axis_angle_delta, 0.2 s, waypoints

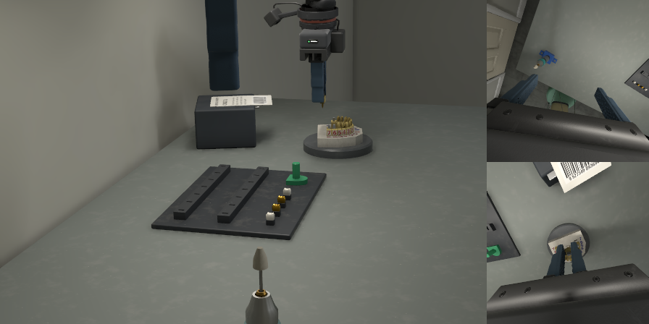R 622 -703 102, -1 -5 -100, -25 -97 5, 13. L 773 71 319, 0 0 -100, 0 -100 0, 110. Base. Camera 762 698 437, 0 -95 -31, -100 1 -4

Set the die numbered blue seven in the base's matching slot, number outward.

right position: -0.9 -1.4 -1.1; rotation: -0.02 0.01 1.00 5.3; gripper: 0.0
left position: 0.0 0.0 0.0
base: 0.0 0.0 0.0
